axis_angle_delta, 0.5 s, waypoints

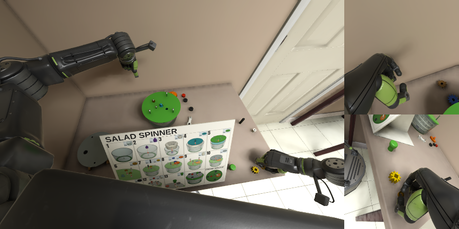R 274 -378 -3, 1 4 -100, 44 90 4, 3, tips 17 33 106, 18 59 108, 7 44 66, -9 41 59, -21 41 54. L 590 272 192, 1 0 -100, -88 -48 -1, 9, tips 17 -30 106, 18 -65 108, 6 -44 74, -10 -40 66, -22 -39 60. Base. Head 9 56. Camera 92 9 609, 55 8 -83, 15 -99 0

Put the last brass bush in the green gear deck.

right position: 2.7 1.6 4.7; rotation: 0.10 -0.03 0.99 0.5; gripper: 0.0; thumb: 0.1 0.8 -0.4; index: 0.1 -0.7 -0.4; middle: 0.0 0.1 -0.2; ring: -0.1 0.1 -0.2; little: 0.0 0.1 -0.3
left position: 0.0 0.0 0.0; gripper: 1.0; thumb: 0.0 0.0 0.0; index: 0.0 0.0 0.0; middle: 0.0 0.0 0.0; ring: 0.0 0.0 0.0; little: 0.0 0.0 0.0
base: 0.0 0.0 0.0
